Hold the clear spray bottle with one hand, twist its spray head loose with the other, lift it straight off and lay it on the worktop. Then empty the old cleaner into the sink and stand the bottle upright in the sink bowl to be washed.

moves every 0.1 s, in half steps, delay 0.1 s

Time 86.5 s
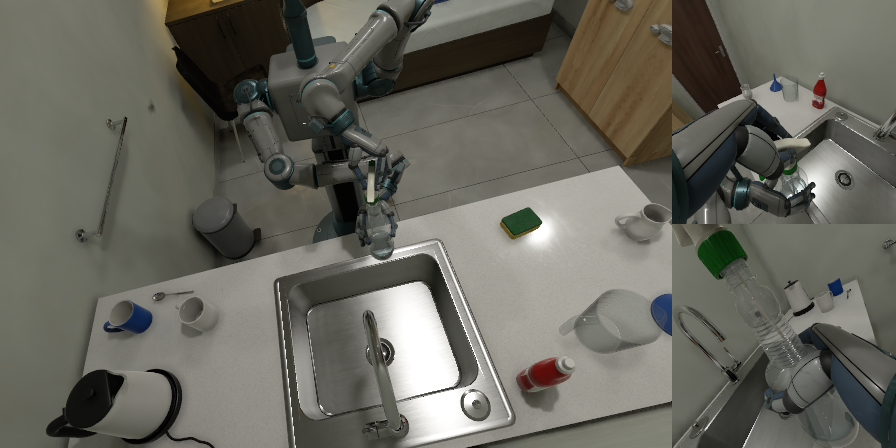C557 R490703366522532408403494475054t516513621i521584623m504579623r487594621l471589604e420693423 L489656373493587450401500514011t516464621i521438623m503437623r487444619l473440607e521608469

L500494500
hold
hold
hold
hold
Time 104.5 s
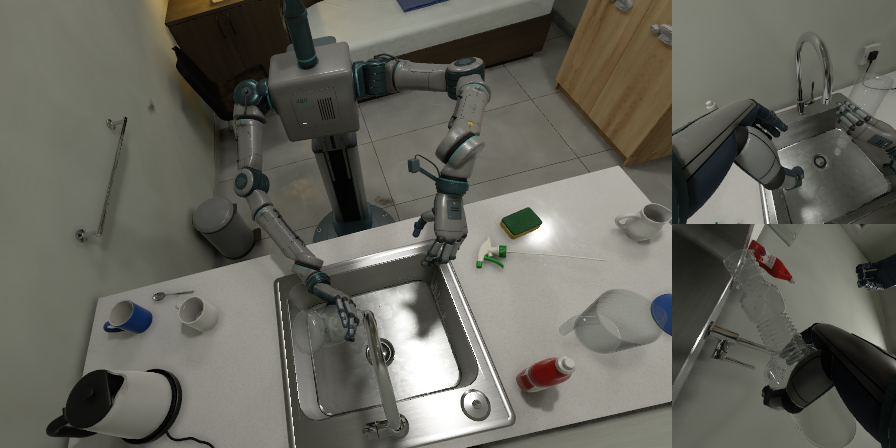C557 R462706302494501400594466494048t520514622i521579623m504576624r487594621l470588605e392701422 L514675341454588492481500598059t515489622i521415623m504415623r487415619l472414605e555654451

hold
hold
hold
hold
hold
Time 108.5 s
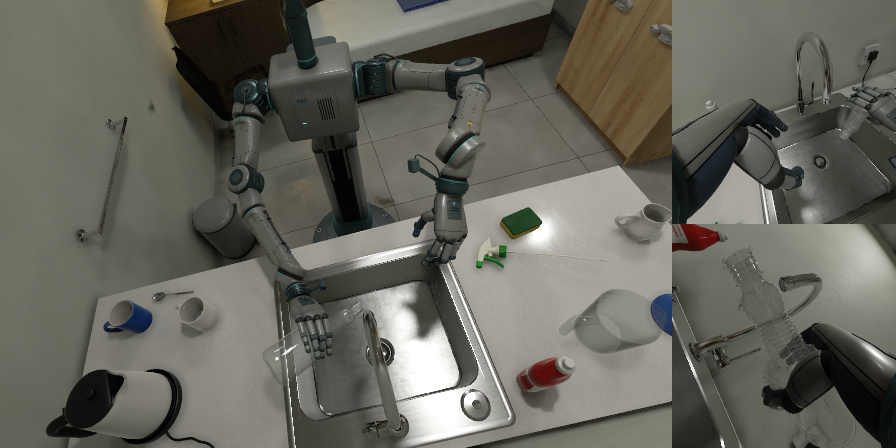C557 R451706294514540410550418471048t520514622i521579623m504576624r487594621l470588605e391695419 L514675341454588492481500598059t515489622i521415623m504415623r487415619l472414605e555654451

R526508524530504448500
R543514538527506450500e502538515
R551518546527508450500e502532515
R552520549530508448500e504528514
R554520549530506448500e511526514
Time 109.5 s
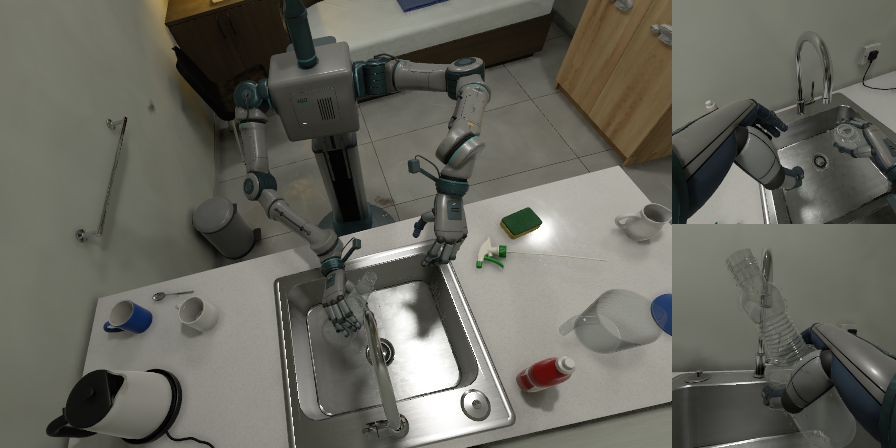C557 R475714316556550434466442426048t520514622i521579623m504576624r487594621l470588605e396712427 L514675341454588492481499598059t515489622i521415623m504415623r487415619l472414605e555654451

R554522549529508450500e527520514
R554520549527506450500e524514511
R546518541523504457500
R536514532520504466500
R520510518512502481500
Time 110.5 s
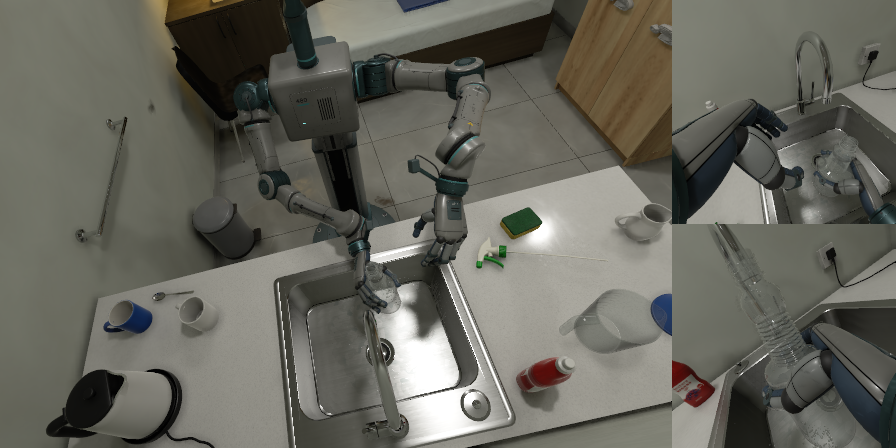C557 R492720332576532443442493419048t520514622i521579623m504576624r487594621l470588605e404718433 L514675341454588492481500598059t515489622i521415623m504415623r487415619l472414605e555654451

R492502500500500506500t499541486i499478497m501479495 L434526491t500493499i500504500m500502500
R490502499500500508500t499540486i499479497m501480494 L422530487t500499500i500501500m501500500r500502500l500502500
R490500499500500508500t499539487r500501499 L420532489t501494499i500504500m500502500r500502500
R492500500500500506500t499538488i499480498m501481495 L424532490t500500501i500502500m500503500r500503500l500499500e476502474
Rt498537489 L436532491t501493499i500506500l500502501e480506477
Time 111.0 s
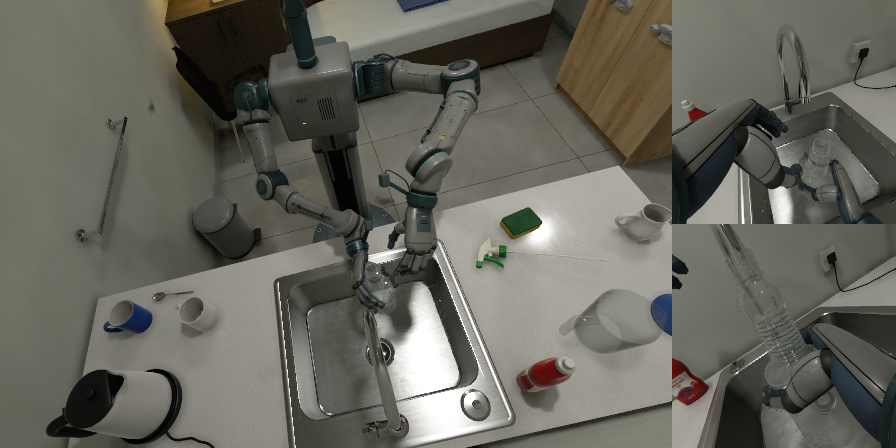C557 R490721332574537443442490419049t521514622i521579623m504576624r487594621l470588605e402718432 L497682339454588492481499598053t515486622i521418623m504416623r487416619l472416605e550652447

Rr500499500 L452532492t500500501i500502500m500504500r500503500l500497500e484508483
L468530495t500494499i500505500l500503501
L478524496t499501500i500505500m500504500r500504500l500503501
L488512499t499500500i500505500m500505500r500505500
R499498502t498536489i500480498r500499500 Lt500501500i500505500m500505500r500505500l500505501
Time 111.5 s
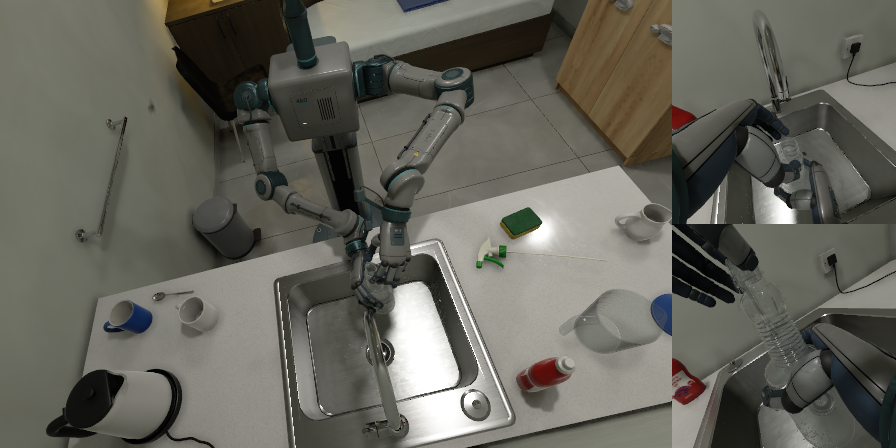C557 R490721331573538443443490419049t521514622i521580623m504577624r487594621l470588605e402718432 L485690337454588492481499598042t515480622i521425623m504421623r488420619l472417606e546654442

Lt500499500i500505500m500505500r500505500l500505501
Lt500498500i500505500m500505500r500505500
Lt500497500i500505500m500505500r500505500l500505501
Lt500496500i500505500m500505500r500505500l500505500
Lt500496500i500505500m500505500r500505500l500505500
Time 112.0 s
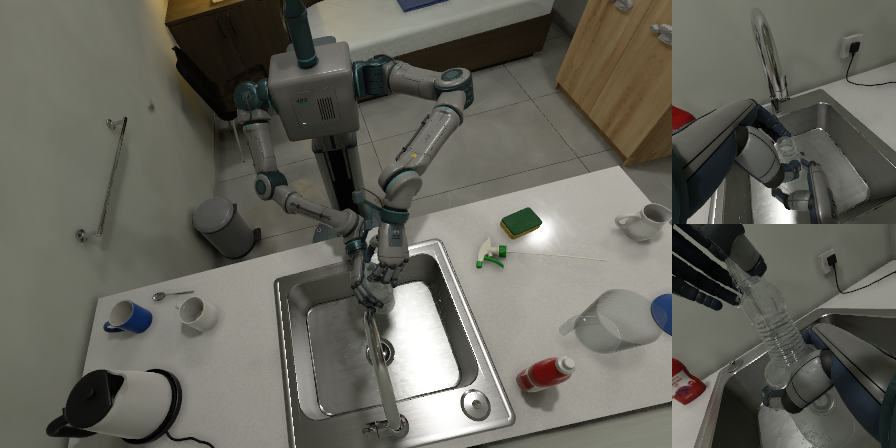C557 R490721332573538443443490419049t521514622i522580623m504577624r487593620l470588605e402718432 L484691337454588492481500598034t515480622i521432623m504429623r488428619l472424607e546654442

R500500500 Lt500496500i500506499m500505500r500505500l500505500
Lt500496500i500506499m500505500r500505500l500507500
Lt500496500i500501500m500505500r500505500l500507500
Lt500495500i500498500m500505500r500505500l500506500
Lt500495500i500498500m500500499r500505500l500504500
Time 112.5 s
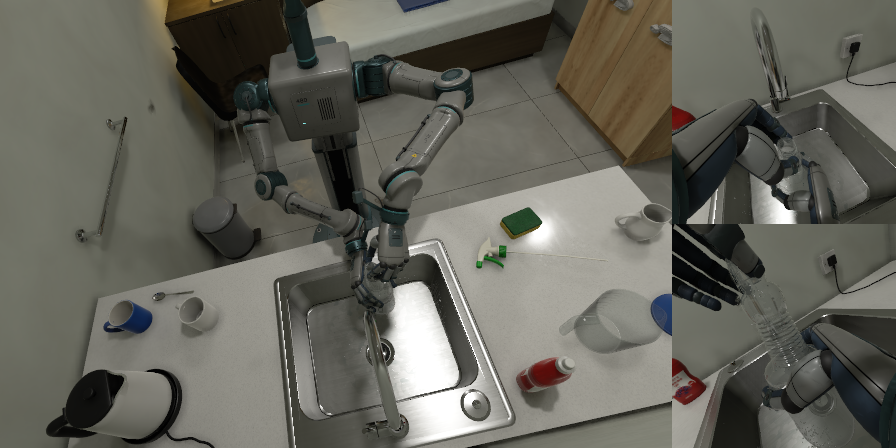C557 R490721332573538443442489419050t521514622i522580623m504577624r487593620l470589604e402718432 L484691337454588492481500598022t515474622i521438623m504436623r488436619l472434608e546654441

Lt500494499i500504499m500503499r500505500l500506500
Lt502482493i499512497m500508497r500504500
Lt503471486i499519494m501513495
Lt504468484i499519494m501513494
Lt504468485i499519494m501514494r500501500l500501500
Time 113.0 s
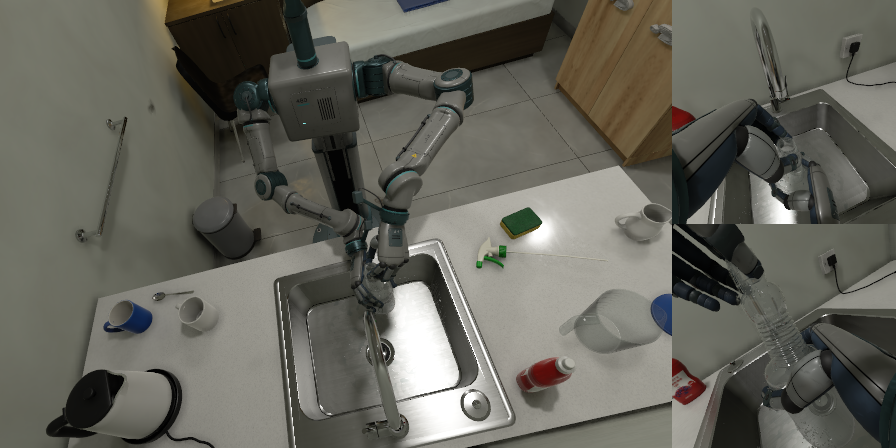C557 R490721332573538443443489419050t521514622i522580623m504577624r487593620l470589604e402718432 L484691337454588492481500598017t515470621i521439622m504437623r488443619l472441608e546654442

hold
hold
Rt498536489i498482498m500482495r500499500l504498501
hold
hold
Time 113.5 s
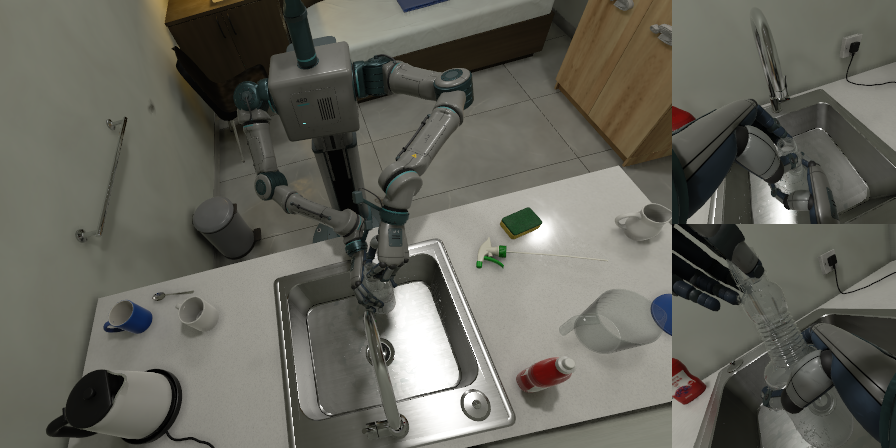C557 R490721332573538443443489419049t521513622i522579623m504576624r487593620l470590604e402718432 L484691337454588492481499598016t515470621i521439622m504438623r488444619l472442608e546654441

Rt498519497i499491500m500491498l502498501
Rt500501500i501500500m501500500r500501500l499500500
Rt500498500i501502500m501502500r500503500l500502499
Rt500497500i500503500m501504500r500505500l501503499
Rt498491500i499507500m500514499r500512499l501507497
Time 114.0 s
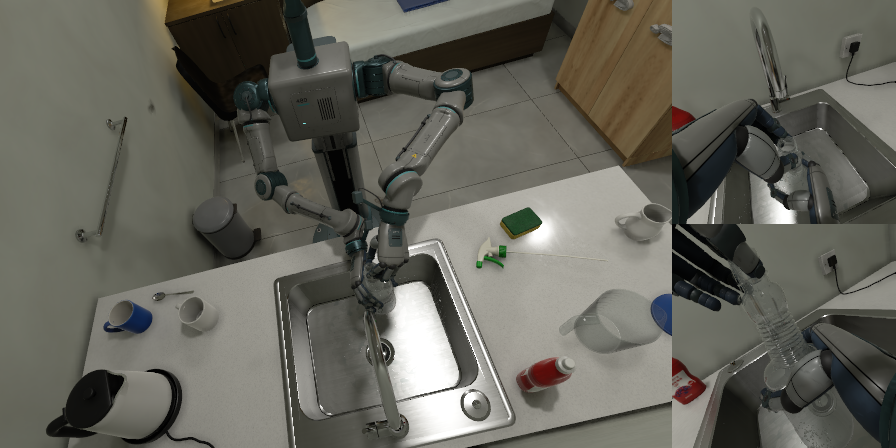C557 R490721332573538443443489419055t522510622i523582623m504578624r487593620l468592603e402718432 L484691337454588492481499598016t516470621i522439622m504438623r488444619l472442608e546654441

Rt496478499i498518497m500524498r500522492l501513492
Rt494469492i498527491m500535492r500531482l499526479
Rt494465484i497530486m500525492r500525483l501525476
Rt495474484i497525485m500515493r500513489l502513488
Rt496487490i499509493m500504497r500503497l502500500
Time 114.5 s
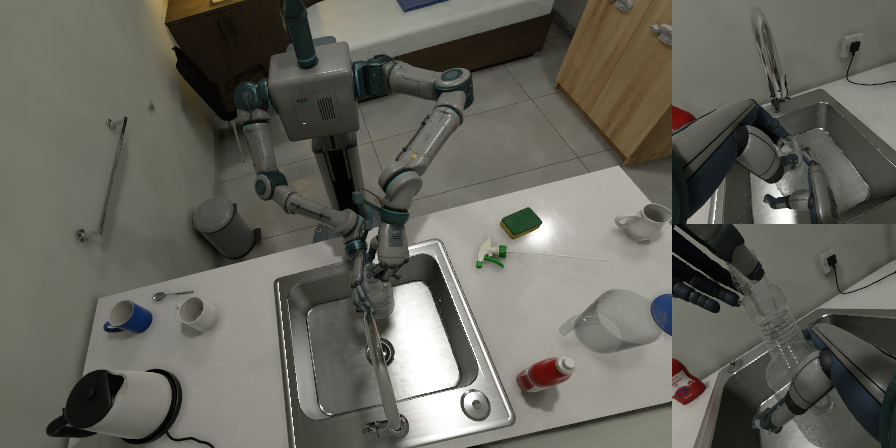C557 R490721332573538443443489419093t516479617i521612615m504613618r487626606l468618585e402718432 L484691337454588492481499598017t515471622i522439623m504438623r488444619l472442608e546654441

R494498507t500495492i501498500m500503498r500499501l502495506
R480492517t500501497i501494503m500501499r500496504l502494507
R463486527t502503500i501498501m500503498r500495504l501497503e457518512
R452482536t504505506r500493505e445520517
R444478542t504503504i500503498m500504497r500497502l499502498e435516516 L500510500t505467483i498520493m500512495
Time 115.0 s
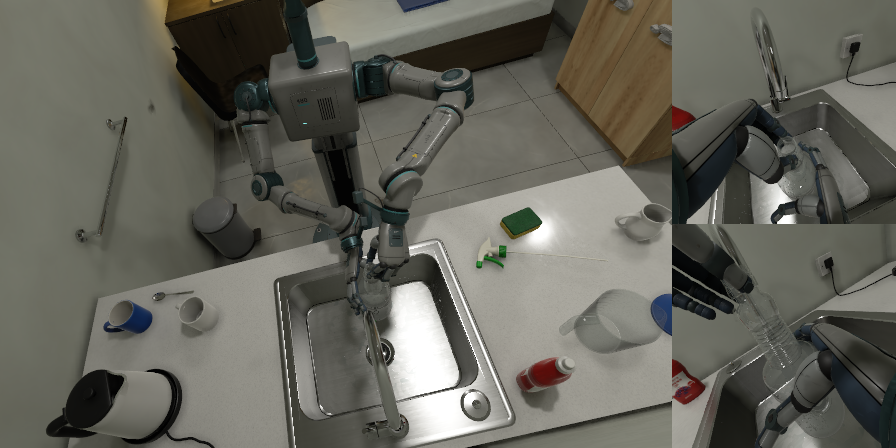C557 R486719335573538443442490419093t511468608i521618610m504619614r487626606l471615588e396720433 L484691337454588492481500598018t514471622i522438623m504438623r488444619l472442608e546654442

R443474546e432510517 L502528499
R443468546t501501501e432504517 L503550497
R441462545e432498517 L506566495
R438458546e432494517 L506576495
R438454546e431486515 L506576495
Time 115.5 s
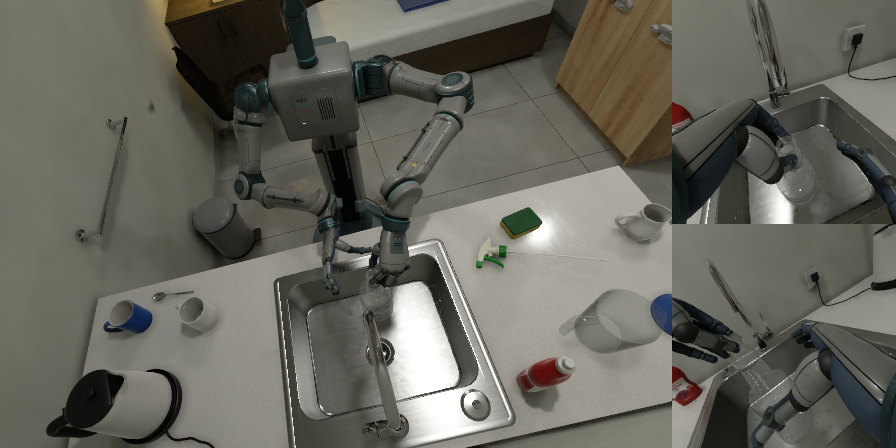C557 R470711347573538443442489419093t515472612i521621608m504623612r487623608l470617586e378722438 L485701336454588492481499598018t515471621i520437623m503438623r488444619l472442608e546657441

R440452547e423466506 L505570497
R440452547e422460508 L504554499
R440454547e424454511 L502540499
R438454548e423448515 L500532500
R444458542e432448517 L500524500
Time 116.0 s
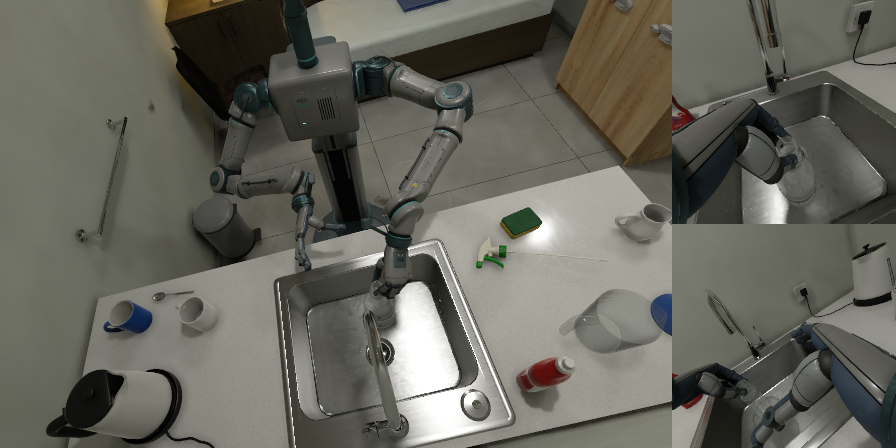C557 R453699360573538443442489419093t515472612i521621608m504623612r487623608l470617586e358714441 L486718336454588492481499598018t515471621i520437623m503438623r488444619l472442608e547663440

R454464534e443448516 L500518500
R470476522e461460511 L500510500
R486490511 L500506500
R498498501
hold
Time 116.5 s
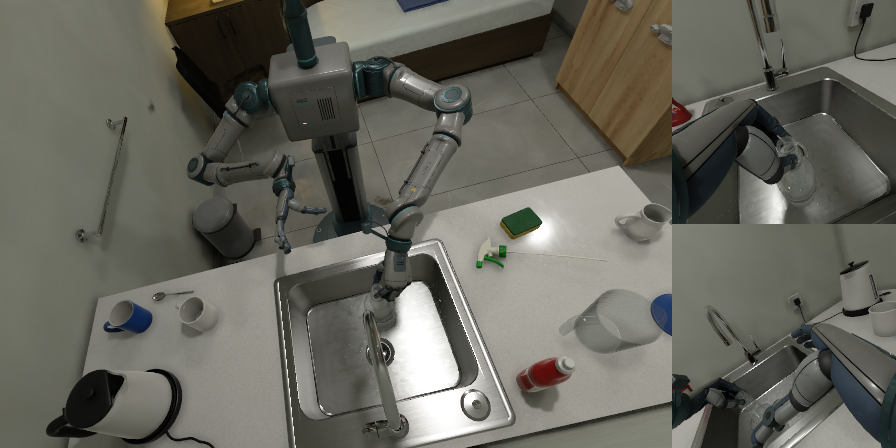C557 R443691369573538443443489419093t515472612i521621608m504623612r487623608l470617586e345703445 L486722336454588491481500598018t515471621i520437623m503438623r488444619l472442608e546665439

hold
Lt505468485i500522493m502512495
Lt503475490i500517495m502509497
Lt501491498i499506499m500503499
Lt500501500i498499500m499499500r500499500l500499500
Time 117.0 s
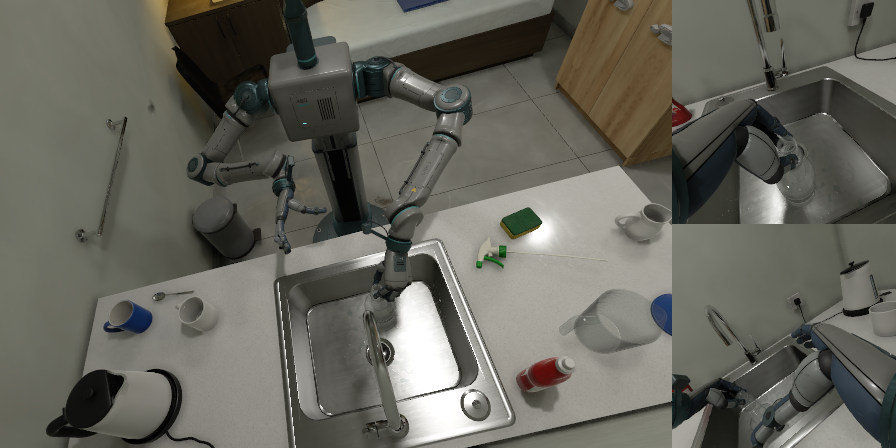C557 R443691369573538443443489419093t515472612i521621608m504623612r487623608l470617586e345703445 L486722336454588492481499598018t515471621i523437623m504438623r488444619l472442608e546665439

Lt500503500i499497500m499497500r500496500l500496500
Lt500504499i499494500m500495500r500494500l500495500
Lt500514499i499483499m500484499r500481500l500481499
Lt500512500i499484500m501486500l499483500
Lt500508500i500491499l499485499
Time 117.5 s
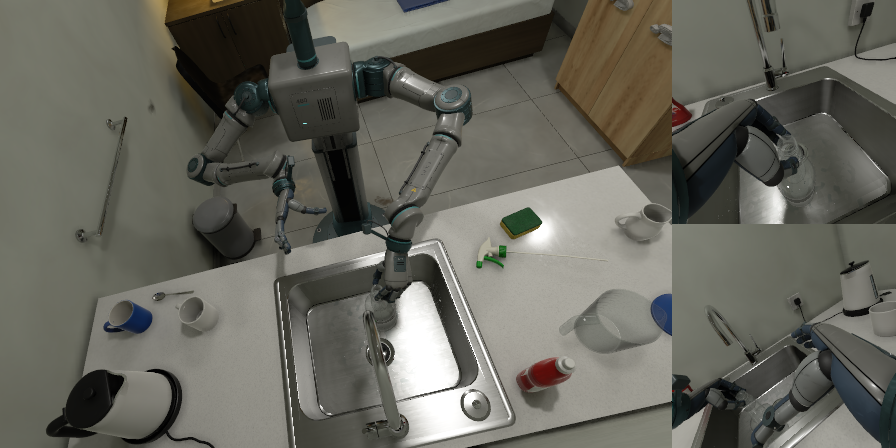C557 R443691368573538443443489419093t515472612i521621608m504623612r487623608l470617586e345703445 L486722336454588492481499598032t515477621i521429624m503431623r488436620l472435608e546665439

L500498500m501496500r500491500l501492499
L506486502
L512472503t500502501i501498500m500497500r500494500l501495499
L519456506l500497499
L526446510t500504500i500496500m500495500r500496500l500496499
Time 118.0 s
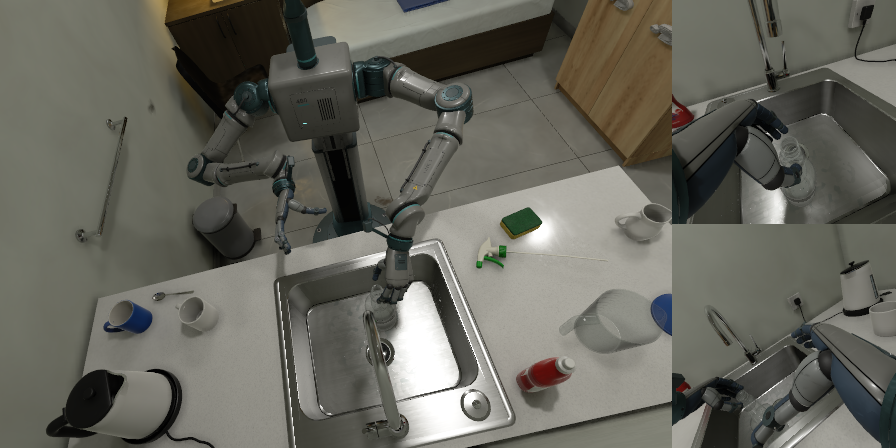C557 R443691368573538443443489419093t515472612i521621608m504623612r487623608l470617586e345703445 L487719336454588492481500598051t515486622i521420623m504420623r488419620l473418606e547664440

L533438522
L540436535t500505500i500495500m500495500r500496500l500496499
L545436545500500500500r500497500
L549438552t500504500i500496500m500496500r500496500l500496499e542492556
L551440555r500497500e540502556
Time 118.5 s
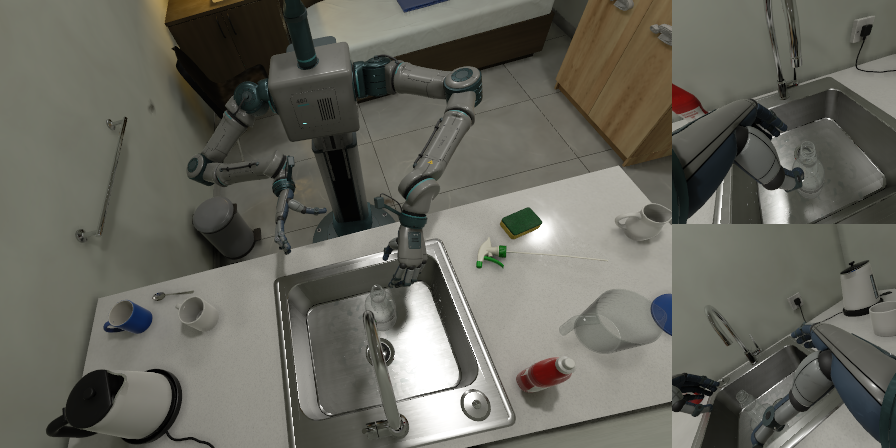C557 R443691368573538443443489419093t515472612i521621608m504623612r487623608l470617586e345703445 L496703343454588491481500598063t514491622i521413623m504413623r488414620l472412605e555659450

L551438553t500504500i500497500m500496500r500496500l500497499
L549438552r500497500
L547440552t500504500i500497499m500497500r500496500l500497499
L541450544
L532462532
